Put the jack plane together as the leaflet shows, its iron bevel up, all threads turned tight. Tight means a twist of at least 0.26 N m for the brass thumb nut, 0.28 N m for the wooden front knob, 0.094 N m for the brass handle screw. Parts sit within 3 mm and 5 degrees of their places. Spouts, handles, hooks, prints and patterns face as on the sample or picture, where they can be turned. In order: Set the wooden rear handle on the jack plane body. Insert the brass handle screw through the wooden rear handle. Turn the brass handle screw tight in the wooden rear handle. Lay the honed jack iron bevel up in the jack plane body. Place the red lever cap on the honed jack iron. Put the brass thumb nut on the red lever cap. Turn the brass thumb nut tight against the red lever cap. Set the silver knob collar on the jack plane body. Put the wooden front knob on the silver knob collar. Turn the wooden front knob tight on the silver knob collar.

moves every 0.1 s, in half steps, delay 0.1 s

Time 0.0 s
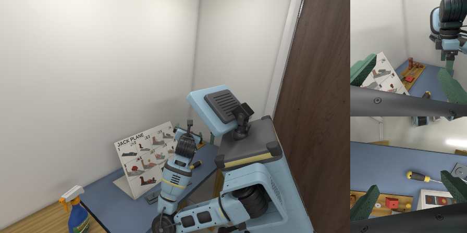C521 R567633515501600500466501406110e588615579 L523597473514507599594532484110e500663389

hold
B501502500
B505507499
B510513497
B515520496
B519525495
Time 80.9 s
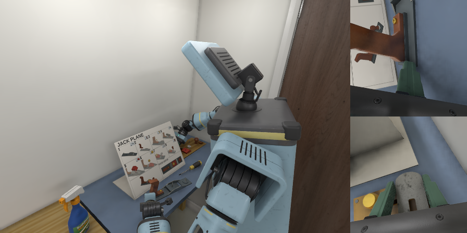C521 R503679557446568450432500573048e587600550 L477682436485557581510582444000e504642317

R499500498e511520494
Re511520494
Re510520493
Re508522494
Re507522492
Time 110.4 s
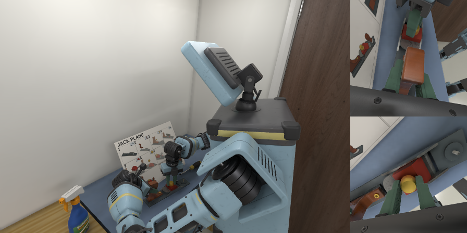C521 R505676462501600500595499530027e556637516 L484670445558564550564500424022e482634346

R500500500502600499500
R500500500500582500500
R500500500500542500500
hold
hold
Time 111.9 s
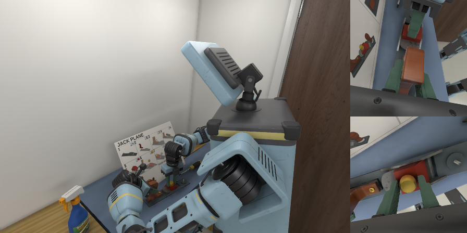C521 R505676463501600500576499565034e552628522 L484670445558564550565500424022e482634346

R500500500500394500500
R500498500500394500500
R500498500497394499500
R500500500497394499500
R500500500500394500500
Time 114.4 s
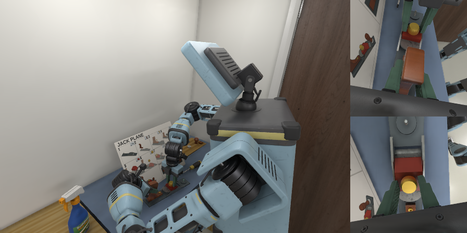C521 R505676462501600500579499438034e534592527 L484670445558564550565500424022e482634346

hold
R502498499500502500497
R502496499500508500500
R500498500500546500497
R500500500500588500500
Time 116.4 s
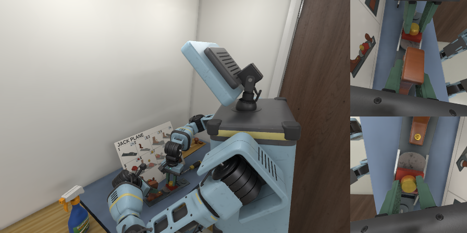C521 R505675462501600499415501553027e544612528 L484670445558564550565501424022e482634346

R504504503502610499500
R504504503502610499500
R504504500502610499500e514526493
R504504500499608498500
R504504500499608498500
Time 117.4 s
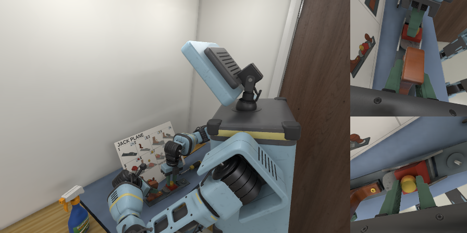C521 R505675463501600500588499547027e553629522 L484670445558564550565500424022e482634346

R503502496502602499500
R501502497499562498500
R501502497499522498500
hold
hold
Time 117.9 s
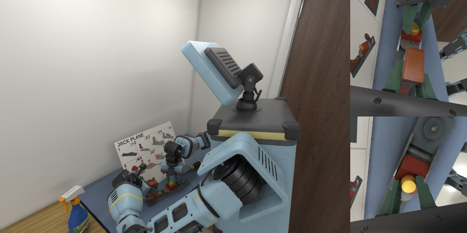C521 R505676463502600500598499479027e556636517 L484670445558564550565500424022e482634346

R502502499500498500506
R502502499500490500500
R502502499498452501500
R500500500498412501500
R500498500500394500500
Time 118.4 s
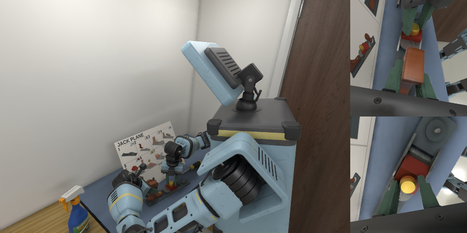C521 R505676463501600500600499494033e556635518 L484670445558564550564500424022e482634346

R500498500500390500500
R500500500500390500500
R500500500500392500500
R502500499499392498500
R502500499499392498500
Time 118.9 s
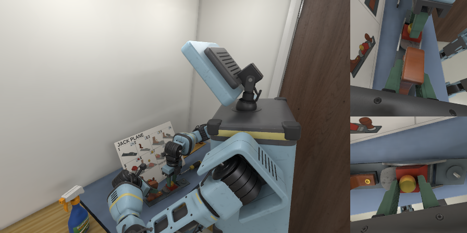C521 R505676463501600501556499583033e550626524 L484670445559564550564500424022e482634346

R500500500498392501500e481464515
R500500500498390501500
R500498500500390500500
R500498500500392500500
R500500500499392498500
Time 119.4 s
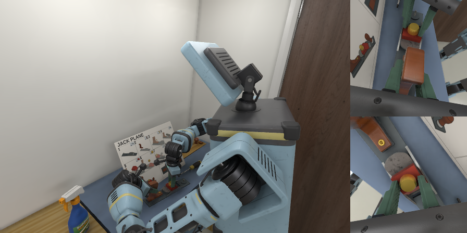C521 R505676463501600500457500590033e545616527 L484670445558564550564500424022e482634346

R500500500499392498500
R500500500500390500500
R502500499500390500500
R502500499498392501500
R500500500497392499500
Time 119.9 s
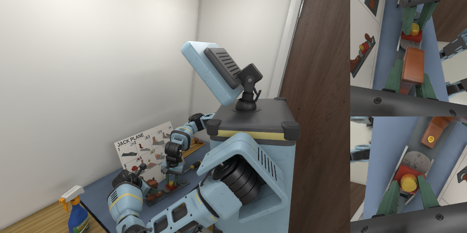C521 R505676462501600501400501508033e542609528 L484670445558564550564500424022e482634346

R500500500499390498500
R500498500500390500500
R500498500500392500500
R502500499500392500500
R500500500500390500500e485468497
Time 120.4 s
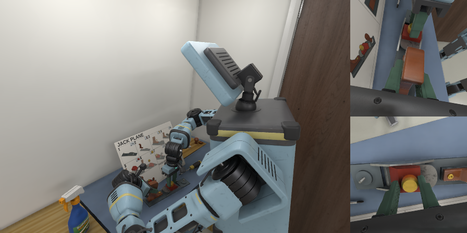C521 R505676462501600500442501418033e538602528 L484670445558564550564500424022e482634346

R500500500500390500500
R500500500499390498500
R502500499499392498500
R500498500500392500500
R500500500500398500500
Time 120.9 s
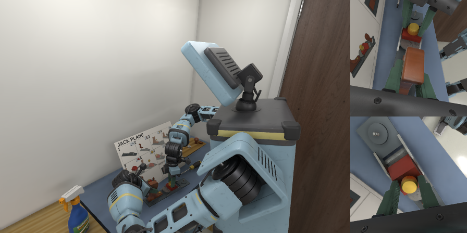C521 R505676462502600500542499409033e535594528 L484670445558564550564500424022e482634346

R500500500500438500500
R500500500500480500500
hold
R502500499500500500500
R500498500500500500497
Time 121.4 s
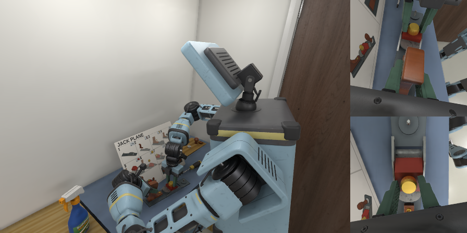C521 R505676462501600500580499439033e533592527 L484670445558564550564500424022e482634346

R500498500
R501498502500508500497
R503500501500546500500
R502500499500588500497
R502500499500606500500
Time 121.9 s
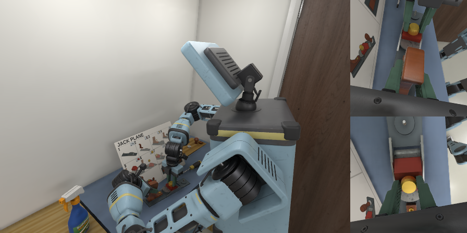C521 R505676462501600500570499428028e534592527 L484670445558564550564500424022e482634346

R500500500500608500500
R501502502500610500500e510520502
R501502502502610499500
R501502502502610499500
R501502502501610502500
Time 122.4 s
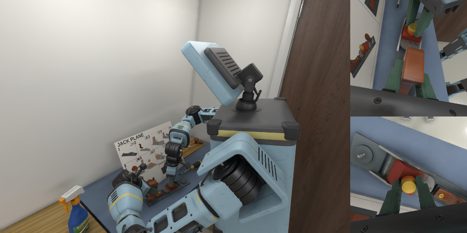C521 R505676462502600500475500403027e537599528 L484670445558564550565501424022e482634346

R500502504501608502500
R502502504502610499500
R502502504502610499500
R502502504502608499500
R502502504502610499500e512522501
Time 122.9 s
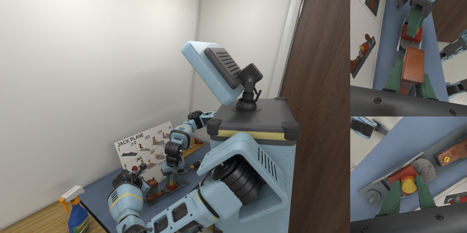C521 R505676462501600500404501473027e541607528 L484670445558564550565500424022e482634346

R504502503502610499500
R504502503502610499500
R504502503500610500500
R505502502500610500500
R505502502502608499500
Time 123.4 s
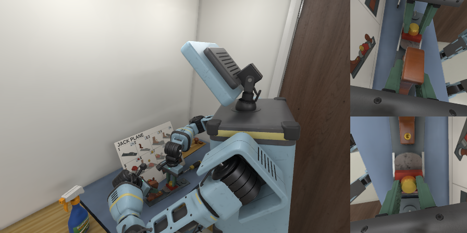C521 R505676462501600500429501570027e544614527 L484670445558564550565500424022e482634346

R505502502501608497500
R504502500501610497500e514526493
R504502500502610499500
R504502500502608499500
R504502500499608498500
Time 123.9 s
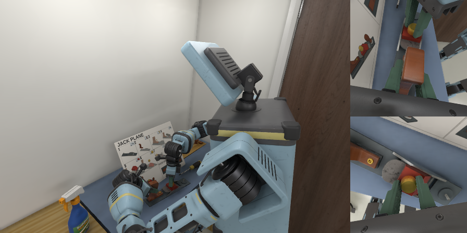C521 R505676463501600500524500597027e548622525 L484670445559564550564500424022e482634346

R504502498499610498500
R504502498502610499500
R503502496502608499500
R503502496500608500500
R503502496500602500500e517530480
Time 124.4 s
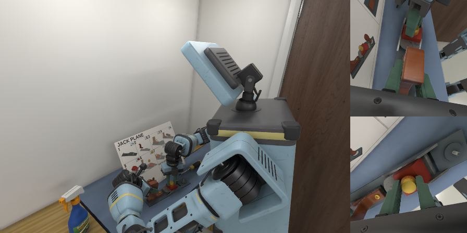C521 R505676463501600500596499528027e554632521 L484670445559564550564500423022e482634346

R501502497499564498500
hold
hold
hold
R502500499500498500506
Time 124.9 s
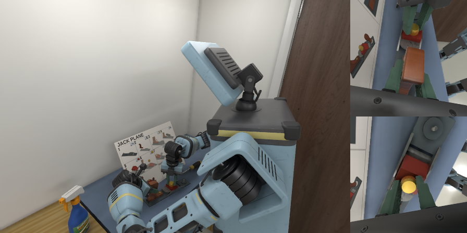C521 R505676463501600500598499479027e556636518 L484670445559564550564500423022e482634346

hold
R502500499
hold
R500500500500476500500
R500500500500432500500
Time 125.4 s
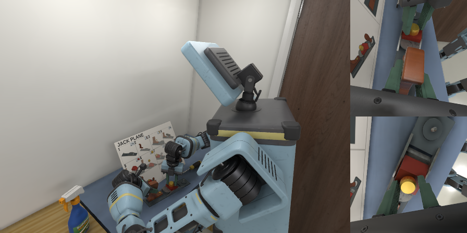C521 R506676463501600500598499482033e556636518 L484670445559564550564500423022e482634346

R500500500500400500500
R499498498500392500500
R499498498500392500500
R500500500499390498500
R503500501497390499500
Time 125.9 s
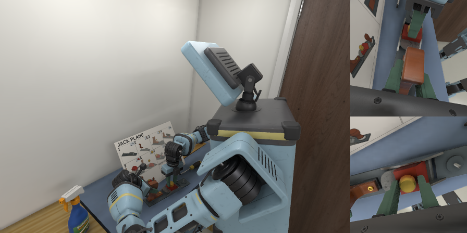C521 R506676463501600501572499569033e551628523 L484670445559564550564500423022e482634346

R500500500498392501500
R500500500500392500500
R500500500500392500500
R500498500500392500500
R502498499500392500500
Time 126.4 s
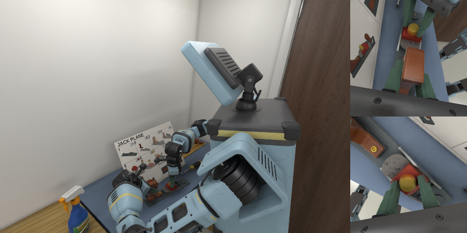C521 R506676463501600500477500597033e547619526 L484670445559564550564500423022e482634346

R500500500499390498500
R500500500499390498500
R500500500497392499500
R500500500498392501500
R500500500500390500500e484466504
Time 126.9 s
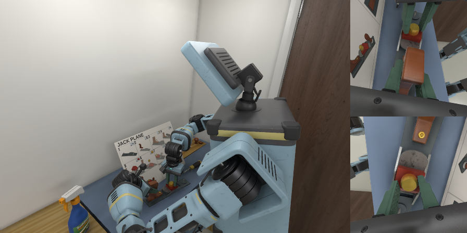C521 R506676463501600500404501529033e543611528 L484670445559564550564500423022e482634346

R502498499500390500500
R500498500500392500500
R501500497499392498500
R502500499499390498500
R502500499499390498500
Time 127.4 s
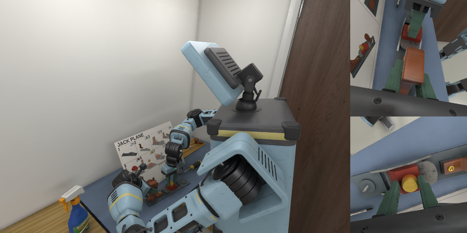C521 R506676462501600500427501432033e539603528 L484670445559564550564500423022e482634346

R500500500500392500500
R500500500500392500500
R500498500499390498500
R500498500499390498500
R500500500498392501500
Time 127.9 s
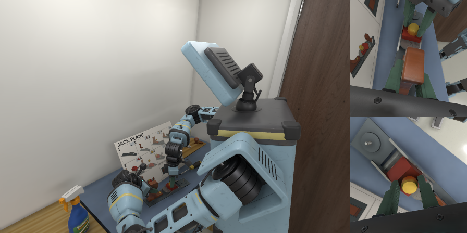C521 R506676462502600500522500402033e536597528 L484670445559564550564500423022e482634346

R500500500498390501500
R500500500500416500500
R500500500500460500500
hold
hold
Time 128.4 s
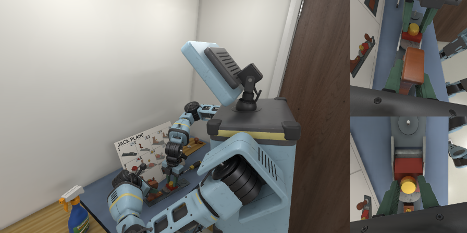C521 R506676462501600500580499440033e534592527 L484670445559564550564500423022e482634346

hold
R496498497e493492495
R495496494
R495496494
hold
R500500500
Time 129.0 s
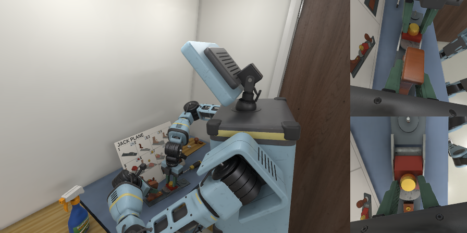C521 R505675461501600500580499440033e533591526 L484670445559564550564500423022e482634346

hold
hold
R504502503
R507502505
hold
hold
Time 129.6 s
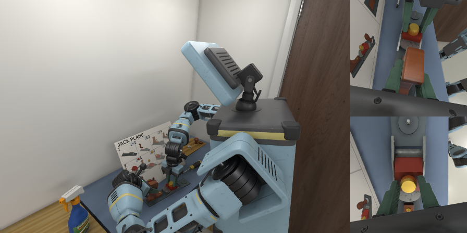C521 R506676462501600500580499440033e533591527 L484670445559564550564500423022e482634346

R500500500
hold
R500500500500500500497
hold
R499500498500500500497
hold
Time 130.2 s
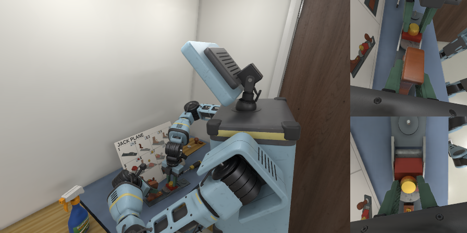C521 R505676462501600500580499439027e533591527 L484670445559564550564500423022e482634346

R500500500500500500497
hold
R500500500500508500500
R500500500500546500500
R500500500500588500500
R500500500500606500500
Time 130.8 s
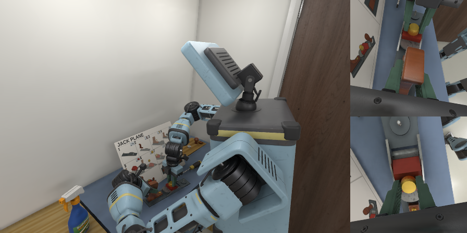C521 R505676462501600500562499422027e534592527 L484670445559564550564500423022e482634346

R500502500502608499500
R500502500502608499500
R500502500501610502500
R499502503501610502500
R499502503500610500500e510522502
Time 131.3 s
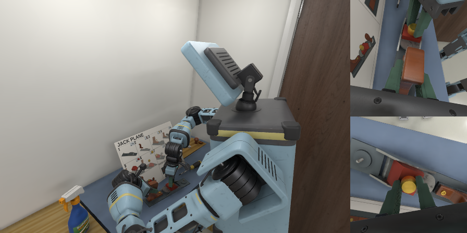C521 R505676462501600500465500406027e537599528 L484670445558564550564501424022e482634346

R501502502502610499500
R501502502502610499500
R502502504500610500500
R502502504502610499500
R502502504502608499500
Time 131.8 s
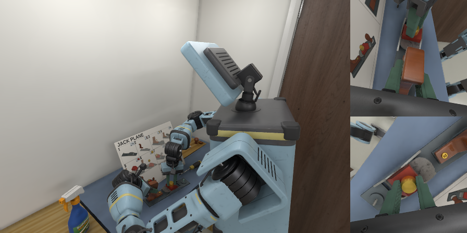C521 R505676462501600499401501484027e540606528 L484670445558564550565501424022e482634346

R504502503502608499500
R504502503502610499500
R504502503502610499500e513524495
R505502502502608499500
R505502502502608499500
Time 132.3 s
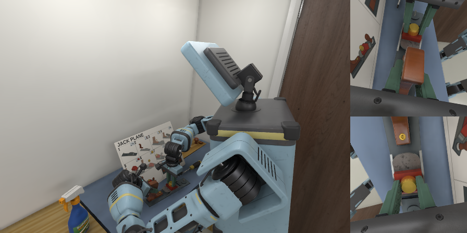C521 R505676462501600500436501577027e544614527 L484670445558564550565501424022e482634346

R504502500502610499500
R504502500502610499500
R504502500502608499500
R504502500500608500500e515528490
R504502498499608498500
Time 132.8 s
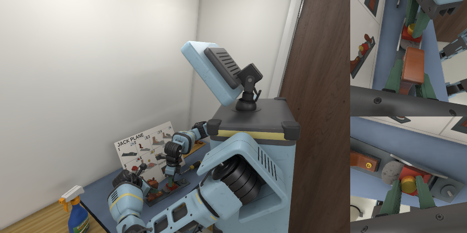C521 R505676463501600500534500594027e549622525 L484670445558564550565500424022e482634346

R504502498501610497500
R503502496502610499500
R503502496500608500500
R503502496500608500500
R503502496500602500500
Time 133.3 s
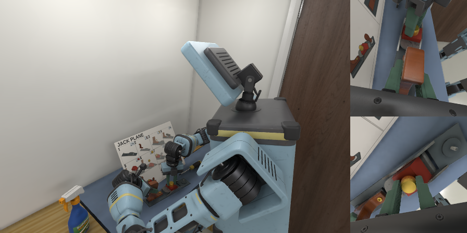C521 R505676463501600500598499518027e553631521 L484670445559564550564500423022e482634346

R501502497500564500500
R501502497
hold
hold
R501502497500500500507
R504502498499492498500
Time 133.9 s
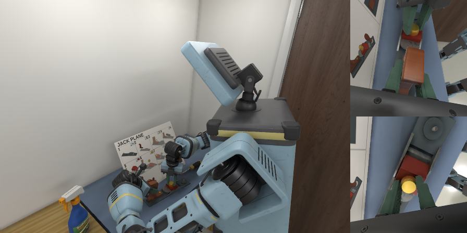C521 R505676463501600501598499479027e556636517 L484670445559564550564500423022e482634346

R504502498499452498500
R500498500498410501500
R500498500498394501500
R499500498500392500500e478460523
R499500498500390500500
